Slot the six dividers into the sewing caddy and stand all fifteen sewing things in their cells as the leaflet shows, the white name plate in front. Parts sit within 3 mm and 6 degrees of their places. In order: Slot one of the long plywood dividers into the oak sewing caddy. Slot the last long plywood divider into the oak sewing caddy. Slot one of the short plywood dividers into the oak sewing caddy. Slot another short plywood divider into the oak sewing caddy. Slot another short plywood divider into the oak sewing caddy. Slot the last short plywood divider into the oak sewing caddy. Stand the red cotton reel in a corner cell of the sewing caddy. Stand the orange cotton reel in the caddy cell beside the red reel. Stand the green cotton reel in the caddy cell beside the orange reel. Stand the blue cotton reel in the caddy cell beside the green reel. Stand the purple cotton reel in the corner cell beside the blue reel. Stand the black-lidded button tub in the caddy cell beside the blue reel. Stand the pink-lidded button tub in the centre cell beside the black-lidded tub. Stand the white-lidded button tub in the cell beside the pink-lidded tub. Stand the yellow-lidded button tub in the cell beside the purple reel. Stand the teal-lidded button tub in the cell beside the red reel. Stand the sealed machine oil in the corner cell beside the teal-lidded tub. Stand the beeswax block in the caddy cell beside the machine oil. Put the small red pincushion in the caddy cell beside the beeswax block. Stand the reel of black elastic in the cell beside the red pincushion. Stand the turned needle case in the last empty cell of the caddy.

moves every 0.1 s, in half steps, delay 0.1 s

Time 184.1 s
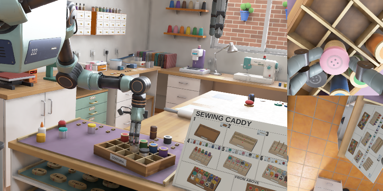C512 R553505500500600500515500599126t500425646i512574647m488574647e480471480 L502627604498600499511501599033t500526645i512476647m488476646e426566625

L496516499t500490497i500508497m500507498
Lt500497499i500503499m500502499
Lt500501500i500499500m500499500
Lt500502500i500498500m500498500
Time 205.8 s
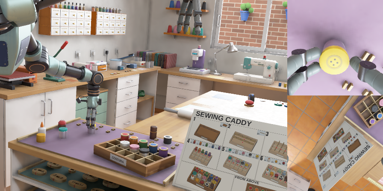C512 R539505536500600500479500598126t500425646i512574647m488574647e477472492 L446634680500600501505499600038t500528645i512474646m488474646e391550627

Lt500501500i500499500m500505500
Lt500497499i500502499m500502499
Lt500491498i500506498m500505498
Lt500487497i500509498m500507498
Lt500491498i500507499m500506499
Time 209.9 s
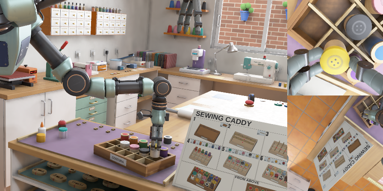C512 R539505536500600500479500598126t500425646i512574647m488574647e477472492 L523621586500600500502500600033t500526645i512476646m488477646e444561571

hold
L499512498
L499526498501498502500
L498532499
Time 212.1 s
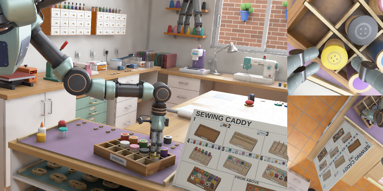C512 R539505536500600500479500598126t500425646i512574647m488574647e477472492 L522625586499600501501499600044t500531645i512470647m488470647e444561571

L463482523
L450486534
L439488542
L429492550500500500500
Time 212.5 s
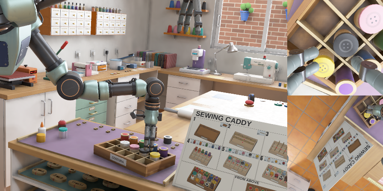C512 R539505536500600500479500598126t500425646i512574647m488574647e477472492 L512622593499600501501499600044t500531645i512470647m488470647e435567575

L422492552
L414494558
L411494561501500498500
L420494553
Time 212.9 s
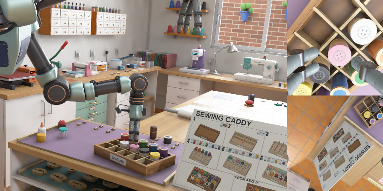C512 R539505536500600500479500598126t500425646i512574647m488574647e477472492 L496621605500600501501499600044t500531645i512470647m488470647e419573585

L434494545
L453496531
L471498517
L486498505
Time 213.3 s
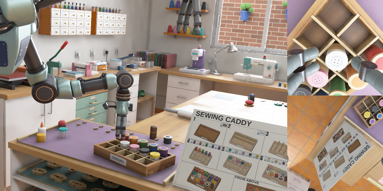C512 R538505536500600500479500598126t500425646i512574647m488574647e477472492 L485621612501600501501499600044t500531645i512470647m488470647e408574593

hold
hold
hold
B500500501
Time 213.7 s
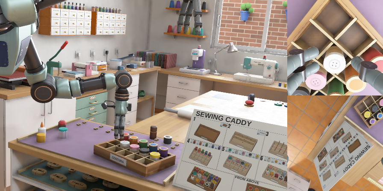C512 R539505536500600500479500598126t500425646i512574647m488574647e477472492 L485621613500600501501499600044t500531645i512470647m488470647e408573593

B499499509
B497496525
B494493543
L496496499 B492491557
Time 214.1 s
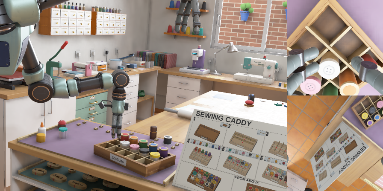C512 R537505542500600500474500597126t500425646i512574647m488574647e477472494 L480621616500600501496499600044t500531645i512470647m488470647e405573593

B491490566
B491489569
B491490564
B493492555
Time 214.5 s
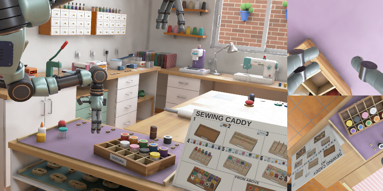C512 R522505566500600500455500589126t500425646i512574647m488574647e474472508 L451621627500600501476499597044t500531645i512470647m488470647e381573589

B495494542
B497496524
hold
hold
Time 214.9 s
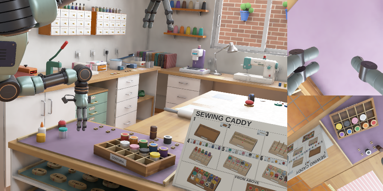C512 R515505575500600500448500585126t500425646i512574647m488574647e472472513 L440621630500600501468499595044t500531645i512470647m488470647e374573586

hold
hold
hold
hold
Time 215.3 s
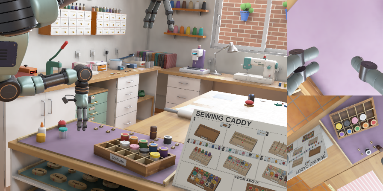C512 R516505575500600500448500585126t500425646i512574647m488574647e472472513 L440621630500600501468499595044t500531645i512470647m488470647e373573586

L487500511500502500500t500506500i500495500m500494500
L472506526500506500500
L452512549500518500500
L438516562500530500500
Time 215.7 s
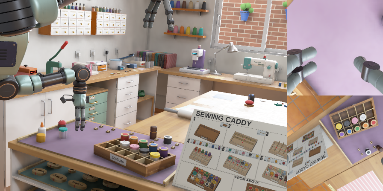C512 R516505575500600500448500585126t500425646i512574647m488574647e472472513 L437622634500600501471500596053t500535645i512466647m488466647e371573589

L429518572500536500500
L429518572500536500500i500499500
L438516564500532500500
L447512552500526500500
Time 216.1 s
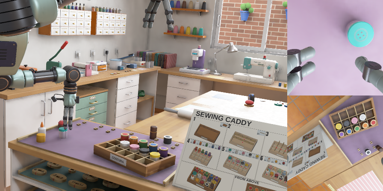C512 R515505575500600500448500585126t500425646i512574647m488574647e472472513 L421627650500600500498500600055t500537645i512465646m488465647e359565600

L461508537501516498500
L475504524
L487500509
hold
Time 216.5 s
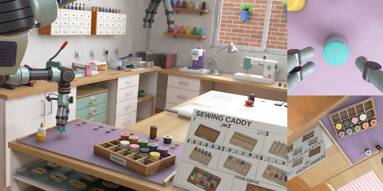C512 R516505575500600500448500585126t500425646i512574647m488574647e472472513 L415628656501600500505500600055t500537645i512465646m488465647e356562603

hold
hold
L501508496499500502500
L501518496t500496500i500504500m500504500
L501522496t500497500i500502500m500503500
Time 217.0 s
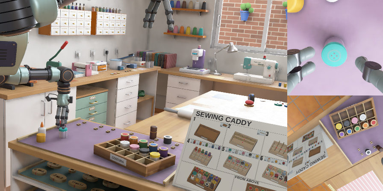C512 R515505575500600500448500585126t500425646i512574647m488574647e472472513 L415630656500600500505501600055t500537645i512465646m488465647e357563602

L501518498i500503500m500503500
L501514498t500495500i500505500m500505500
L499508498m500505500
Lt500495500i500505500m500505500
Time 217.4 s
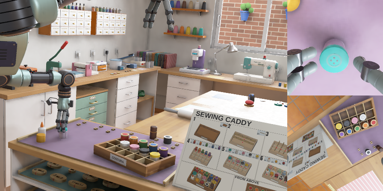C512 R516505575500600500448500585126t500425646i512574647m488574647e472472513 L416634656500600499505501600046t500532645i512469647m488469647e358564602

Lt500495500i500505500m500505500
Lt500495500i500505500m500505500
Lt500495500i500505500m500505500
L499498498t500501500i500501500m500505500
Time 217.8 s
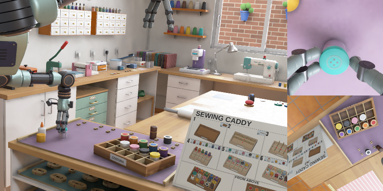C512 R515505575500600500448500585126t500425646i512574647m488574647e472472513 L416634656500600500505500600036t500527646i512474647m488474647e358564601

Lt500496499i500503499m500503499
Lt500490497i500507498m500506498
hold
hold
Li500507498m500507498
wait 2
L501484498
L505472495
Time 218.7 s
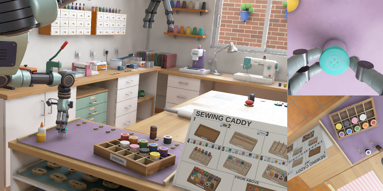C512 R516505575500600500448500585126t500425646i512574647m488574647e472472513 L416634656500600500505500600034t500526645i512475646m488476646e358564602

L525470484
L547476469
R498500491 L573478457500502500500
L589476451
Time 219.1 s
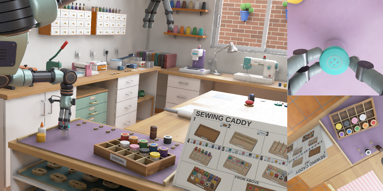C512 R515505575500600500448500585126t500425646i512574647m488574647e472472513 L420630654500600500505500600034t500526645i512475646m488476646e361565601

L596476449502502501500
L595476446502502501500
L592476448500504500500
L592474448
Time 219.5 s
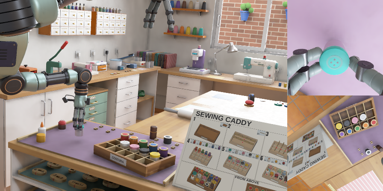C512 R516505575500600500448500585126t500425646i512574647m488574647e472472513 L442625643499600500507500600034t500526645i512475646m488476646e381569593

L590474449500502500500
L593476446500502500500
L592478448500504500500
L595478446
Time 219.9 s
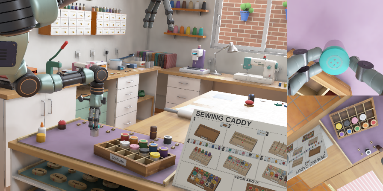C512 R516505575500600500448500585126t500425646i512574647m488574647e472473513 L461620633499600500509500600034t500526645i512475646m488476646e398567586

L586482450
L573488457
L554498469
L535506478
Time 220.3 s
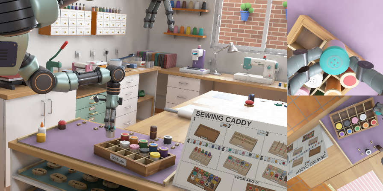C512 R516505575500600500448500585126t500425646i512574647m488574647e472473513 L478618624499600500510500600034t500526645i512475646m488476646e411562581

L513514489
L503516495
L499510498
L499502498
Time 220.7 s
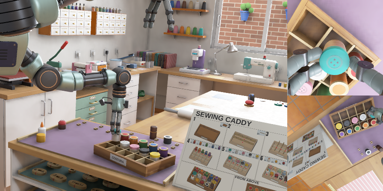C512 R516505575500600500448500585126t500425646i512574647m488574647e472473513 L481621622499600500510500600034t500526645i512475646m488476646e413561580

hold
hold
L497512497502502501500
L499526498501502502500
L499534496
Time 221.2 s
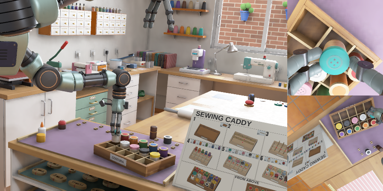C512 R516505575500600500448500585126t500425646i512574647m488574647e472473513 L481622622499600500510500599034t500526645i512475646m488476646e413561580

L499530498500500500500t500490497
L499522498
L499514498t500492498i500505499m500505499
L499504498t500498500i500502500m500502500
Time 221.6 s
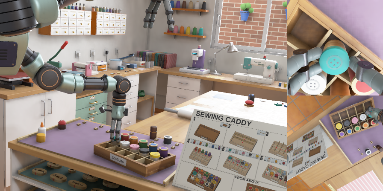C512 R516505575500600500448500585126t500425646i512574647m488574647e472473513 L481629622498600500511500599034t500526645i512475646m488476646e414559581

Lt500501500i500499500m500499500
Lt500502500i500498500m500498500
Lt500503500i500497500m500496500
Lt500503500i500497500
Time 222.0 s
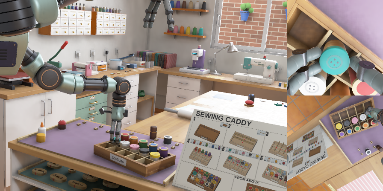C512 R516505575500600500448500585126t500425646i512574647m488574647e472473513 L481630622499600500511500599038t500529645i512473647m488474647e414559581

hold
Lm500498500
Li500499500
hold
Lm500499500
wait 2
L499486498
L496476499
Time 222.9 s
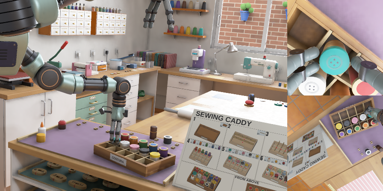C512 R516505575500600500448500585126t500425646i512574647m488574647e472473513 L481630622499600500511500599043t500531645i512470647m488470647e414560581

L487478501
L474486505
L455492513500498500500
L437492521500496500500t500503500i500497500m500497500
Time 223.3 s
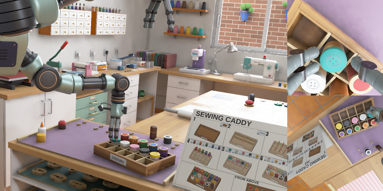C512 R516505575500600500448500585126t500425646i512574647m488574647e472473513 L479627623499600500511500599044t500531645i512470647m488470647e412561580

L421494527500492500500
L409494532500488500500t500503500i500497500
L398494535500486500500
L395492536500484500500
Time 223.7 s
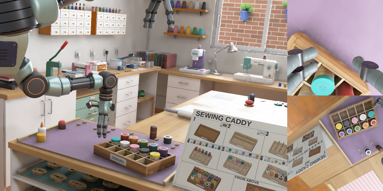C512 R516505575500600500448500585126t500425646i512574647m488574647e472473513 L464626628499600500505500600048t500533645i512468647m488468647e398568583

L393492538500484500500
L393492538500484500500
L398494535500484500500
L402494534500484500500
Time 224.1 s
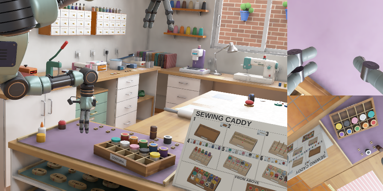C512 R516505575500600500448500585126t500425646i512574647m488574647e472473513 L442624636499600500494499600050t500534645i512467647m488467647e377571589

L409492532500484500500
L411492530500486500500
L414492529500486500500
L416494528500488500500
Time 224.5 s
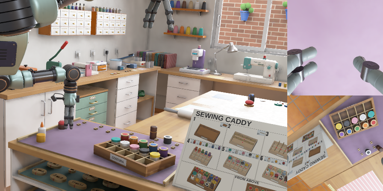C512 R516505575500600500448500585126t500425646i512574647m488574647e472473513 L421623644499600501482499598050t500534645i512467647m488467647e353565599

L421494527500488500500
L423494525500488500500
L425492526500490500500
L429492525500494500500
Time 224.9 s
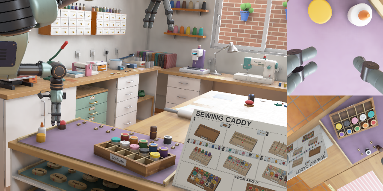C512 R516505575500600500448500585126t500425646i512574647m488574647e472473513 L404623650499600501474499596050t500534645i512467647m488467647e337553606

L439494519500496500500
L451496514
L464496509
L478496506
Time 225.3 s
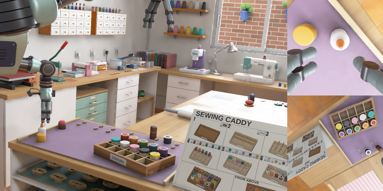C512 R515505575500600500448500585126t500425646i512574647m488574647e472473513 L394622654499600500471499596050t500534645i512467647m488467647e330544609

L487496501
L494496498
hold
hold
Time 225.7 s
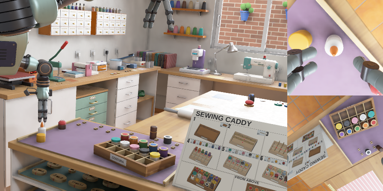C512 R516505575500600500448500585126t500425646i512574647m488574647e472473513 L391622655499600500471499596050t500534645i512467647m488467647e328541611

L499512496
L499528496
L499540496
L499540498501500498500t500496500i500504500m500504500
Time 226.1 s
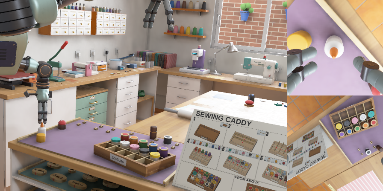C512 R516505575500600500448500585126t500425646i512574647m488574647e472473513 L391625655499600500471500596050t500534645i512467647m488467647e329544609

L499536498i500503500m500503500
L499530498t500497500i500503500m500503500
L499520498t500495500i500505500m500505500
L499512496t500495500i500505500m500505500
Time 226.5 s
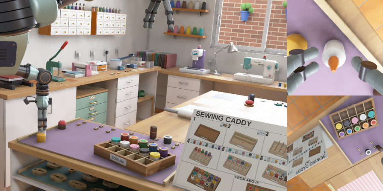C512 R516505575500600500448500585126t500425646i512574647m488574647e472473513 L391634655500600500471500596043t500530645i512470647m488470647e333551605

L499504498t500495500i500505500m500505500
Lt500495500i500505500m500505500
L499498498t500495500i500505500m500505500
Lt500495500i500505500m500505500
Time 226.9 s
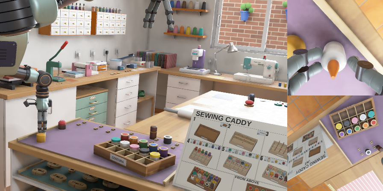C512 R516505575500600500448500585126t500425646i512574647m488574647e472473513 L391635655500600500471500596033t500525645i512475647m488475647e333552605

Lt500499500i500501500m500501500
Lt500494498i500504499m500504499
L499496498t500489496i500508497m500508497
L501484496t500486495i500510497m500510497
L506472493
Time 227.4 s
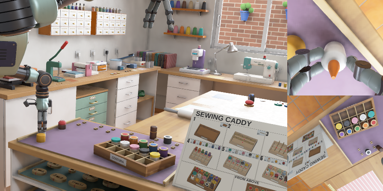C512 R516505575500600500448500585126t500425646i512574647m488574647e472473513 L391635655500600500471500596028t500523645i512478647m488478647e333552605

L527472482i500510497m500510497
L554478467
L581480453500498500500
L595480446
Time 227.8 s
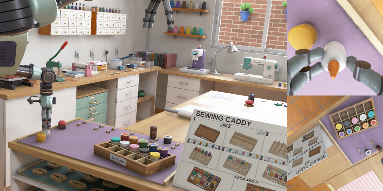C512 R515505575500600500448500585126t500425646i512574647m488574647e472473513 L398630651500600500471500596028t500522645i512478646m488478646e334553605

L599478446
L593480446
L590480447500498500500
L588480449
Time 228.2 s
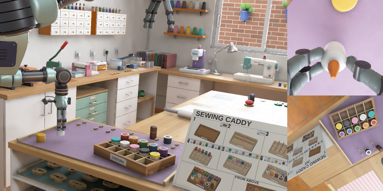C512 R516505575500600500448500585126t500425646i512574647m488574647e472473513 L418627641500600500470500595028t500522645i512478646m488478646e349565597

L587480451500498500500
L588482449
L590482447
L593480446500498500500
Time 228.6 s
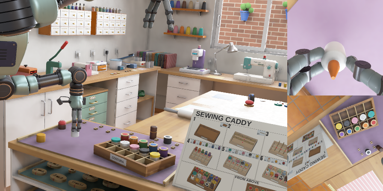C512 R516505575500600500448500585126t500425646i512574647m488574647e472473513 L439623629500600500469500595028t500522645i512478646m488478646e372574586

L593480446
L597480445
L595482445
L593486446
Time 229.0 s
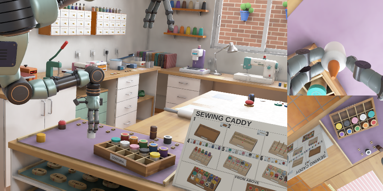C512 R516505575500600500448500585126t500425646i512574647m488574647e472473513 L456620620500600500468500595028t500522645i512478646m488478646e387574579

L576494456
L559504466
L530514479
L511520490
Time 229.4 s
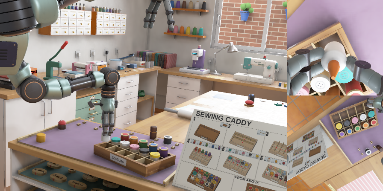C512 R516505575500600500448500585126t500425646i512574647m488574647e472473513 L471620612499600500468500595028t500522645i512478646m488478646e402570572

L499512498501498498500
L498504499
hold
hold
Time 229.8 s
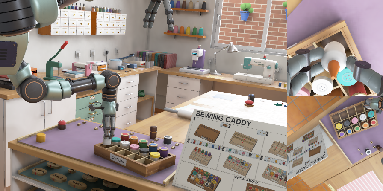C512 R516505575500600500448500585126t500425646i512574647m488574647e472473513 L472622612500600500467500594028t500522645i512478646m488478646e403570571

L499512498
L499526498498500499500
L497534497
L498528499
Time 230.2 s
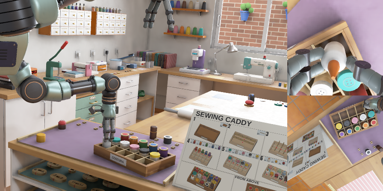C512 R516505575500600500448500585126t500425646i512574647m488574647e472473513 L472627612500600499467501594028t500522645i512478646m488478646e403570571

L499522498
L499514498t500490497i500508498m500508498
L499506498t500497499i500503499m500503499
Lt500501500i500499500m500499500
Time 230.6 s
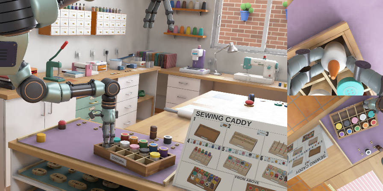C512 R516505575500600500448500585126t500425646i512574647m488574647e472473513 L472631612500600499467501594028t500523645i512477646m488478647e403570571

L499498498t500502500i500498500m500498500
Lt500503500i500497500m500497500
Lt500504500i500496500m500496500
hold
Lt500503500i500498500m500498500
